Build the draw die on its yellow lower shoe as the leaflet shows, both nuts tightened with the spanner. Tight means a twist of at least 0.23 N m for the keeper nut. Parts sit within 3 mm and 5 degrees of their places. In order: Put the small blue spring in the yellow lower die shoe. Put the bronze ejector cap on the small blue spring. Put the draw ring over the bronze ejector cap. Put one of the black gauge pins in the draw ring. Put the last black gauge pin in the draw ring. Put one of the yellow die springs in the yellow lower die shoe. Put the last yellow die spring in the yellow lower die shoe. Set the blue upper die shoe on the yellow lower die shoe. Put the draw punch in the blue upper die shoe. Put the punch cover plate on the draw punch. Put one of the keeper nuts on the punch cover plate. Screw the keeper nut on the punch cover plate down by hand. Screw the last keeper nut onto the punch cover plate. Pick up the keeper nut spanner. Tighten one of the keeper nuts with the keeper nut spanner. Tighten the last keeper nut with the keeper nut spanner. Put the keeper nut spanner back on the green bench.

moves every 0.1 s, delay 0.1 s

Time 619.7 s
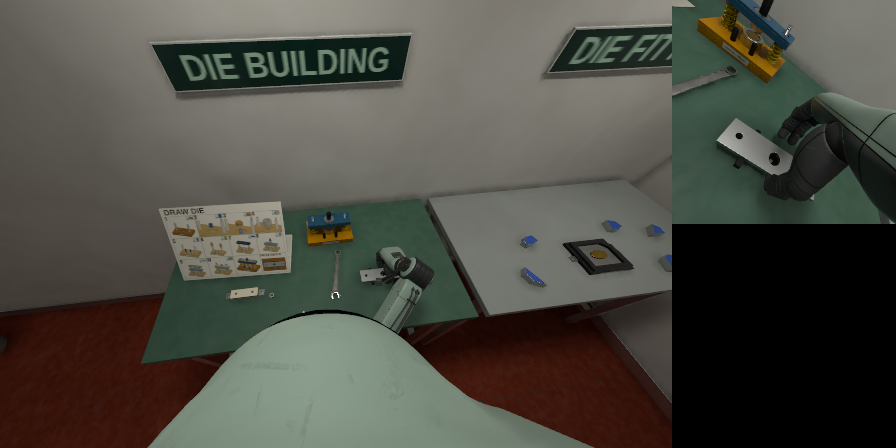C552 R549702348500600500487500599062t519516649i531597650m508597650r487548579e508667252 E494552

R499508499
R499509499
R500509500
hold
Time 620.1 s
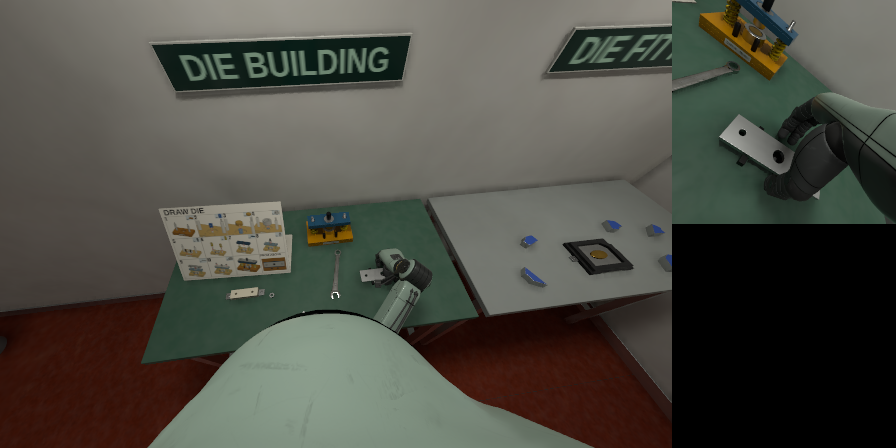C552 R549706348500600500487500599062t519516649i531597650m508597650r487548579e508668251 E494552

R500502500
hold
Rt500506500i500496500m500496500
Rt500507500i500495500m500495500
Ri500495500m500495500
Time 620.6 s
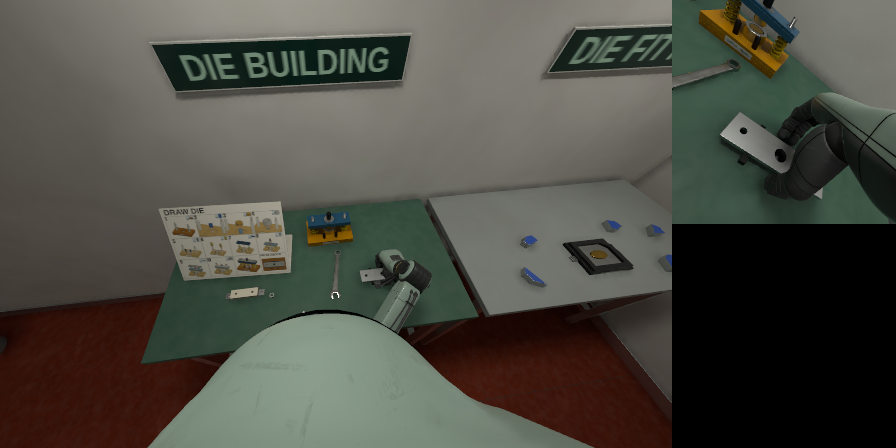C552 R549706348500600500487500599054t520520649i531593650m508594650r487548579e508668251 E494552

Rt500504500i500495500m500495500
Rt500503500i500494500m500495500
Rt500503500i500494500m500495500
Rt500503500i500499500m500499500
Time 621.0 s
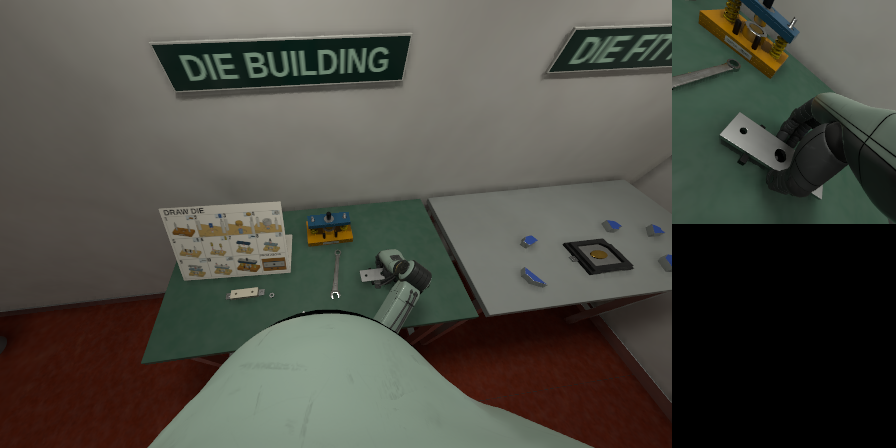C552 R549706348500600500487500599045t520524649i531588650m508588650r487548579e508668251 E494552

Rt500505499i500497499m500497499
Rt501517497i499491498m500492497r500501497
Rt502528493i499485497m500486496r500500496
Rt503530492i498484496m499485495
Rt503531491i498483496m499484495r500500497
Ri498483496r500500497
